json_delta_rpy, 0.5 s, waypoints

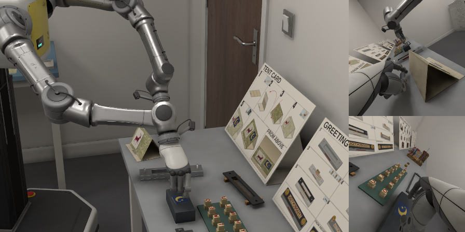R 721 -659 67, 2 -3 -100, 37 -93 3, 30, tips 14 19 123, 16 82 124, 7 47 81, -11 43 71. L 619 -229 11, 2 -22 -98, -41 89 -21, 0, tips 27 -85 103, 31 -119 131, 5 -44 70, -11 -41 63. Base. Camera 832 -2085 969, -8 91 -42, 100 9 -1

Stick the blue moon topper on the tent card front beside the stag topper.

{"right": {"position": {"x": -1.1, "y": 3.0, "z": -8.4}, "rotation": {"roll": -0.1, "pitch": 0.2, "yaw": 2.2}, "grip": 0.26, "thumb": {"thumb_x": 0.0, "thumb_y": 1.8, "thumb_z": -0.6}, "index": {"index_x": 0.9, "index_y": -4.9, "index_z": -0.9}, "middle": {"middle_x": 0.0, "middle_y": 0.0, "middle_z": -0.9}, "ring": {"ring_x": 0.0, "ring_y": 0.0, "ring_z": 0.1}}, "left": {"position": {"x": 0.0, "y": -0.1, "z": 0.0}, "thumb": {"thumb_x": 0.1, "thumb_y": 0.6, "thumb_z": -0.3}, "index": {"index_x": 0.4, "index_y": 0.4, "index_z": 0.1}, "middle": {"middle_x": 0.2, "middle_y": 0.3, "middle_z": -0.3}, "ring": {"ring_x": 0.0, "ring_y": 0.0, "ring_z": -0.1}}, "base": {"forward": 0.0, "left": -0.1, "turn_left": 0.0}}
